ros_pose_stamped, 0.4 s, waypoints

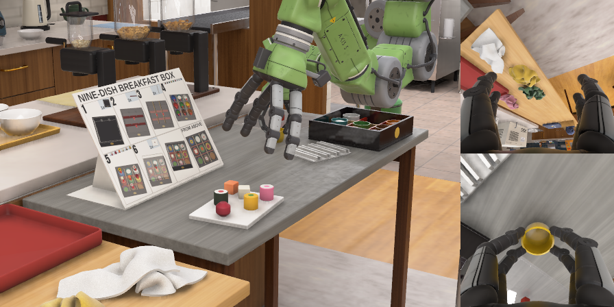R 520 -479 40, 0 0 -100, 93 38 0, 38, tips 18 -26 147, 18 28 147, -18 28 147, -18 -27 147. L 254 633 322, 27 26 -93, -69 72 0, 126, tips 18 74 147, 18 -74 147, -18 -74 147, -18 74 147. Base. Camera -78 1765 642, 30 -91 -28, -95 -32 0
right_pose: {position: {x: 0.5203, y: -0.4787, z: 0.0401}, orientation: {x: -0.557, y: -0.830, z: 0.001, w: 0.001}}
right_gripper: {position: 0.0378}
right_thumb: {thumb_x: 0.0181, thumb_y: -0.0263, thumb_z: 0.1470}
right_index: {index_x: 0.0184, index_y: 0.0275, index_z: 0.1470}
right_middle: {middle_x: -0.0184, middle_y: 0.0282, middle_z: 0.1471}
right_ring: {ring_x: -0.0184, ring_y: -0.0265, ring_z: 0.1472}
left_pose: {position: {x: 0.2544, y: 0.6326, z: 0.3222}, orientation: {x: -0.368, y: 0.910, z: 0.071, w: 0.178}}
left_gripper: {position: 0.1261}
left_thumb: {thumb_x: 0.0184, thumb_y: 0.0740, thumb_z: 0.1466}
left_index: {index_x: 0.0184, index_y: -0.0741, index_z: 0.1465}
left_middle: {middle_x: -0.0184, middle_y: -0.0741, middle_z: 0.1465}
left_ring: {ring_x: -0.0184, ring_y: 0.0741, ring_z: 0.1465}
base: {forward: 0.0000, left: 0.0000, turn_left: 0.000}

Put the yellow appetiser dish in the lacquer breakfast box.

right_pose: {position: {x: 0.5205, y: -0.4791, z: 0.0490}, orientation: {x: -0.557, y: -0.830, z: 0.001, w: 0.001}}
right_gripper: {position: 0.0220}
right_thumb: {thumb_x: 0.0180, thumb_y: -0.0198, thumb_z: 0.1444}
right_index: {index_x: 0.0184, index_y: 0.0189, index_z: 0.1443}
right_middle: {middle_x: -0.0184, middle_y: 0.0187, middle_z: 0.1444}
right_ring: {ring_x: -0.0184, ring_y: -0.0182, ring_z: 0.1444}
left_pose: {position: {x: 0.2543, y: 0.6325, z: 0.3223}, orientation: {x: -0.368, y: 0.910, z: 0.071, w: 0.178}}
base: {forward: 0.0000, left: -0.0001, turn_left: 0.000}
